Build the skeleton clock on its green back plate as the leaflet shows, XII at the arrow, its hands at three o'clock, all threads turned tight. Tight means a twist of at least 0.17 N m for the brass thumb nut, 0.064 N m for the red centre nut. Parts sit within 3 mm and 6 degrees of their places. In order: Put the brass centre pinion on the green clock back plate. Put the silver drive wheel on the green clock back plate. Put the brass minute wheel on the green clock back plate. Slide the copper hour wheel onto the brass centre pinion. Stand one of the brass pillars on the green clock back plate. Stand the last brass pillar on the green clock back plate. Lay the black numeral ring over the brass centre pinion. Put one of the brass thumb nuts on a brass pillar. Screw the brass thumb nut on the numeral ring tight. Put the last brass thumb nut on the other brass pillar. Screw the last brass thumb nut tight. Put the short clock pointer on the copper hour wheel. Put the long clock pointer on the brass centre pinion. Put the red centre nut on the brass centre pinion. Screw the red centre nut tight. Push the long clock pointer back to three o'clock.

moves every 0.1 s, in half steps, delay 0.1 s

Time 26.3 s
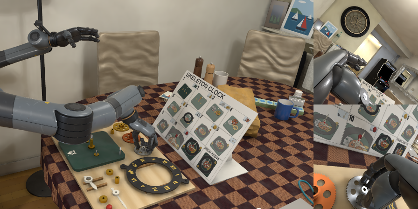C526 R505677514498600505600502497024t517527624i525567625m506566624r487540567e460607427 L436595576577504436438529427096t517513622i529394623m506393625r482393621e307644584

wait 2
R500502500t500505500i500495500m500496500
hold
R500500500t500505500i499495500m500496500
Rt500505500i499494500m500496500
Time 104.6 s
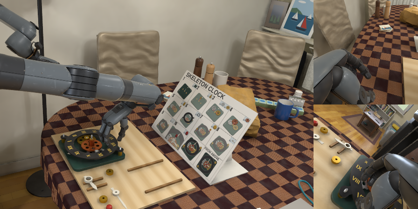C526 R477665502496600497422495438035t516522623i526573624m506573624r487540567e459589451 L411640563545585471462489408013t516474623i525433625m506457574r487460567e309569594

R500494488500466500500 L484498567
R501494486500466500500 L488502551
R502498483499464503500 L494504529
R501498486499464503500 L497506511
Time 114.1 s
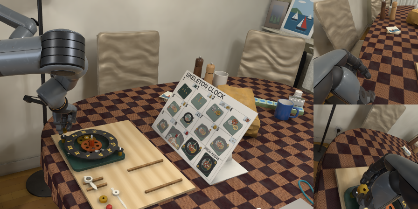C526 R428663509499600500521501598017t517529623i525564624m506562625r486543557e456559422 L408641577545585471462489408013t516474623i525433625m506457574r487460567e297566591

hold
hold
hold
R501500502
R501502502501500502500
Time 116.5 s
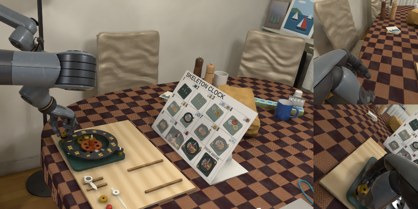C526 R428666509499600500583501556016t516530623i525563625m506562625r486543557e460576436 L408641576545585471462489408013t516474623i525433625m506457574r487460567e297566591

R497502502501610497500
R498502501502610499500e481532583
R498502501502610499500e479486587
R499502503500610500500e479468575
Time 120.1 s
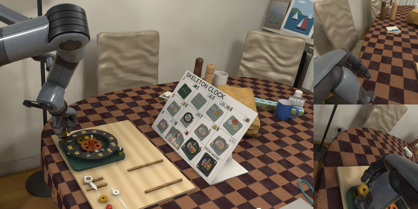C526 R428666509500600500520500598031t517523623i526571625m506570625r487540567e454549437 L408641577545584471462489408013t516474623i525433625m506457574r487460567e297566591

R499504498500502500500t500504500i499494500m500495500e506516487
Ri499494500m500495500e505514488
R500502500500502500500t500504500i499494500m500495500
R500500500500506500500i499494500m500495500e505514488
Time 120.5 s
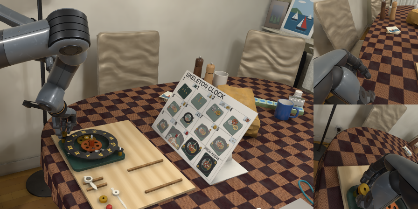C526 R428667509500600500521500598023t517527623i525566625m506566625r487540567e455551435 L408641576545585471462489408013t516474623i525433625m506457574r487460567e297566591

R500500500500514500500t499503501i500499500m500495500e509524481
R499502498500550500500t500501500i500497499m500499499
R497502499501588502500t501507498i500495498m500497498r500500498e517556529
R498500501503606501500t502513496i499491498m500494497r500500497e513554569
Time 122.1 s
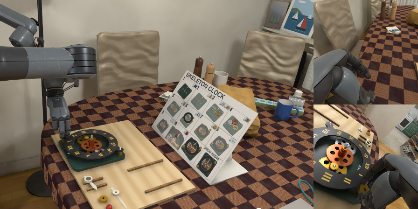C526 R428667509501600500530500405016t517530623i525562625m506563625r487541558e455581466 L408641577545585471462489408013t516474623i525433625m506457574r487460567e297566591

R499498503500522500500
hold
hold
R498498501503496501500t501510497i499493498m500494498r500501499
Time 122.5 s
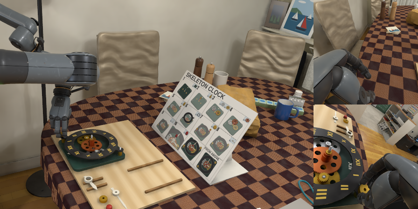C526 R428667509500600499501499400016t517530623i525562625m506562625r487542557e456584464 L408641576545585471462489408013t516474623i525433625m506457574r487460567e297566591

R498498501503486501500t500503499i500497499m500498499r500501500
R499498503500450500500t500499500i500501500m500501500r500499500
R499498503497410499500t500499500i500501500m500501500r500499501
R499498503497390499500t500498500i500502500m500502500
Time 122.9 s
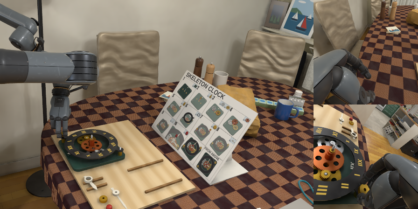C526 R428667509500600500517500401018t517529623i525563625m506564625r486543557e455583465 L408641576545585471462489408013t516474623i525433625m506457574r487460567e297566591

R498498501497388499500t500498500i500502500m500502500
R500500500497388499500t500494500i501506499m500506499r500500501e497446502
R500500500498388501500t500496500i501506499m500506499r500499505
R499498498497388499500m500504499r500498506
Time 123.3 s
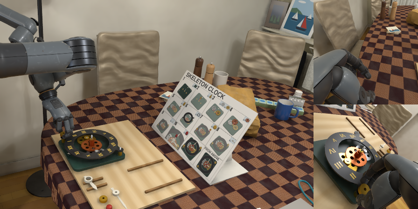C526 R428667509500600500583500445024t517526623i525567625m506567625r487542558e454573467 L408641577545584471462489408013t516474623i525433625m506457574r487460567e297566591

R498498497497388499500i500501500m500501500r500499506
R499498498497390499500r500500504
R499498498498390501500r500500503
R499500498498390501500
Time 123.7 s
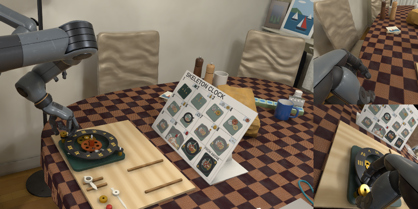C526 R428667509500600500597500525031t517524623i526571625m506571624r487540565e455561460 L408641577545584471462489408013t516474623i525433625m506457574r487460567e297566591

R500500496498390501500e494444427
R500500496498390501500e496460414
R500498496498400501500e501484411
R502498496501438502500
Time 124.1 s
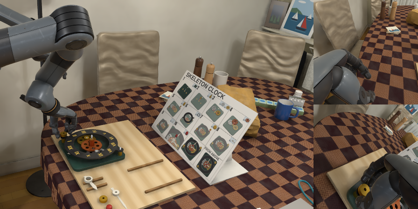C526 R427667509500600499547501588031t517524623i526571625m506571624r487540566e454551444 L408641577545584471462489408013t516474623i525433625m506457574r487460567e297566591

R504500500501478502500
Re502504492
hold
hold
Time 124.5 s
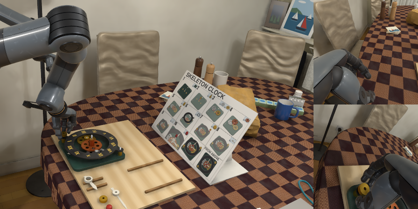C526 R427667508500600500520500598031t517524623i526570625m506571624r487540566e455550437 L408641576545585471462489408013t516474623i525433625m506457574r487460567e297566591

Rt500502500i500498500m500498500
Rt500504500i500495500m500496500e502508492
R501500502500502500500m500496500
Rt500504500i500495500m500496500e505512488
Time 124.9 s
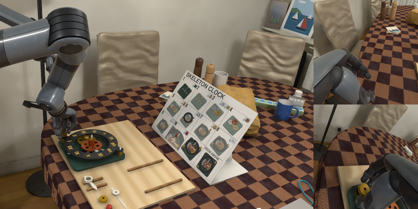C526 R428667509500600500521500598027t517525623i525569625m506569624r487540566e455551436 L408641576545585471462489408013t516474623i525433625m506457574r487460567e297566591

R498500501500504500500i500495500m500496500
R500500500502514499500t500503500i500495500m500496500e507524484
R498502501502550499500t500498500i500499500m500496500
R498502501501588502500i500501500m500496500
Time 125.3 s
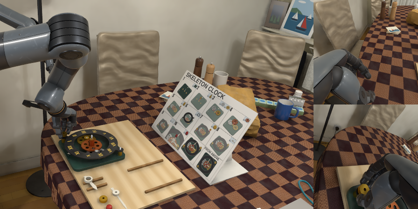C526 R428667509500600500526500597020t517528623i525563625m506564624r487540566e456554434 L408641576545584471462489408013t516474623i525433625m506457574r487460567e297566591

R500500500503606501500t500503499i500498499m500499499e513554566
R498500501502610499500t501510498i500494498m500496498r500500498
R498500501502610499500t501515496i499491497m500494497r500500497
R498500501502610499500t502516496i499491498
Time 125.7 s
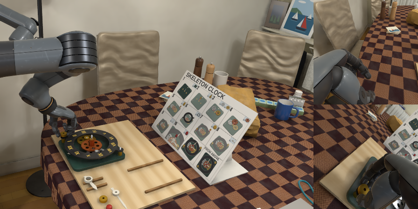C526 R428667509499600500583501555018t516528623i525563625m506563624r487540566e459566444 L408641577545585471462489408013t516474623i525433625m506457574r487460567e297566591

R498500501501610497500m500494498r500500497
R498498501501610497500r500500497e487558561
R499500503502610499500t503514496i499490497e485528557
R501500502502610499500r500500497e481494555 Le500500500
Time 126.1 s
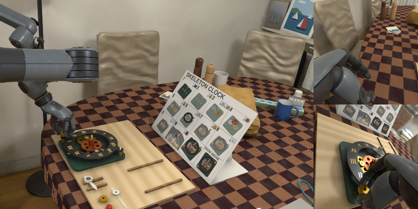C526 R428667509500600500597500477017t516530623i525563625m506562624r487540562e458580458 L408641577545585471462489408013t516474623i525433625m506457574r487460567e297566591

R501498502502608499500e483482542 Le500498500
R501498502503608501500e492502518
R501498502503610501500r500501498
R501498502503602501500
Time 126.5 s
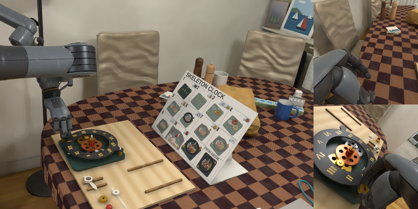C526 R428667509500600500549500413016t516530623i525563625m506562624r487540559e455580467 L408641577545585471462489408013t516474623i525433625m506457574r487460567e297566591

R501498502502564499500
Rr500501499
Rt503511497i499491497m500495498
Rt503509498r500501499
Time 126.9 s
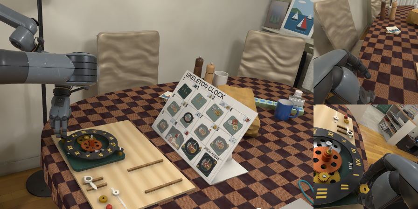C526 R428667509500600499502499400016t516530623i525563625m506562624r487541557e456585464 L408641576545585471462489408013t516474623i525433625m506457574r487460567e297566591

Rt502508498i499493498m500496498
R501500502501498502500t500503499i500498499m500499499
R501500502501488502500t499500500i500501500m500501500r500499501
R499498503500450500500t500499500i500501500m500501500
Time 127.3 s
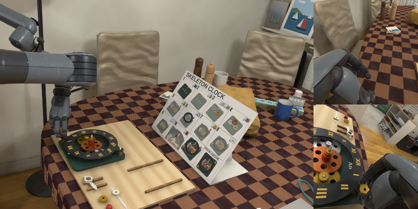C526 R428667509500600500502500400017t517530623i525564625m506563624r486542557e456585464 L408641576545585471462489408013t516474623i525433625m506457574r487460567e297566591

R498498501499412498500t500498500i500501500m500502500
R498500501497392499500t500497500i500502500m500502500
R500500500497388499500t500495500i501506500m500506500r500500501
R500498500497390499500i500505500m500506500r500499505
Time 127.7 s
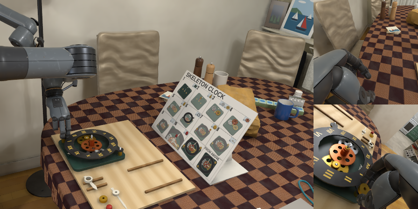C526 R428667510500600500555500416022t516528623i525566625m506566625r487541558e455579467 L408641577545584471462489408013t516474623i525433625m506457574r487460567e297566591

R499498498498392501500m500504500r500499505
R499500498498392501500i500500499m500501500r500499506
R499500498497390499500r500500505
R498498497497392499500
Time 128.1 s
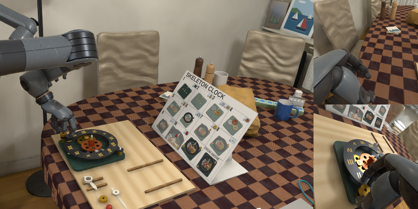C526 R428667510500600500599501484031t516524623i526571625m506571624r487540563e455568464 L408641577545584471462489408013t516474623i525433625m506457574r487460567e297566591

R498498497497392499500e502438443
R501500497498390501500
R501500497498392501500
R500500496498392501500e499464415
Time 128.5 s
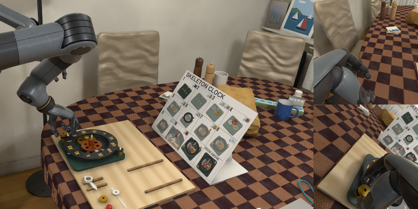C526 R428667509500600500578500562031t516524623i526570624m506571624r487540566e455556452 L408641577545584471461489408013t516474623i525433625m506457574r487460567e297566591

R500500496498398501500e500484414
R503498498500436500500e501496442
R504498500501478502500
hold
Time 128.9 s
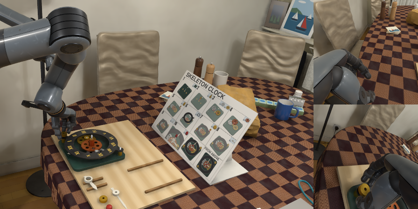C526 R427667508501600500521500598031t516524623i526570624m506571624r487540566e455551437 L408641576545585471461489408013t516474623i525433625m506457574r487460567e297566591

hold
hold
hold
Rt500504500i500496500m500495500
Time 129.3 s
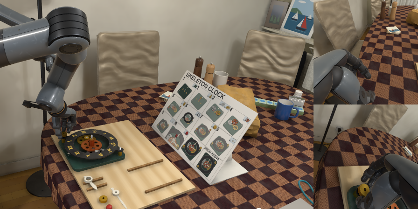C526 R427667509500600500520500598031t516524623i526570624m506571624r487540566e455551436 L408641577545584471462489408013t516474623i525433625m506457574r487460567e297566591

R501502502e503510494
R501502502500502500500m500495500e505514488
R500500500500504500500t500503500i500496500m500495500e505514488
R499500498500504500500m500495500e505514488
